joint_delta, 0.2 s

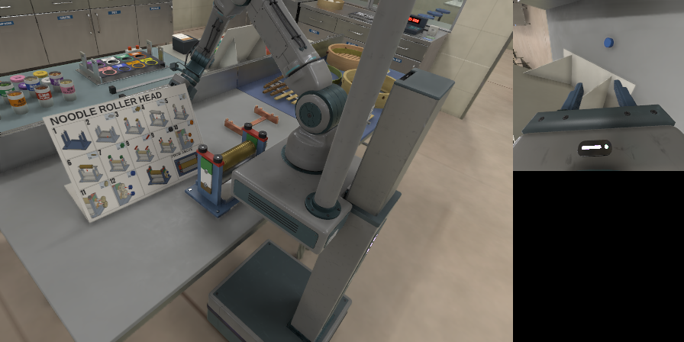R joints 2 47 -6 100 -120 -58 -62, 585 96 141, 1 69 -73, 19 -72 -67, 58. Torso joints 595. Base. Camera -248 714 717, 44 -64 -63, -76 -64 12

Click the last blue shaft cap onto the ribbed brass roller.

R476516522457473539384500 B500500500
